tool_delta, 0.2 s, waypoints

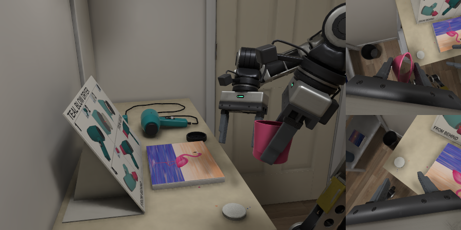R 151 300 674, -19 89 -42, -82 9 57, 74. L 154 213 446, -41 90 14, 33 0 94, 55. Base. Camera 1248, -1 32 95, 100 4 0

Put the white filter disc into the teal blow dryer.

R524485545494494500500 L500500500500500499490 B500500500
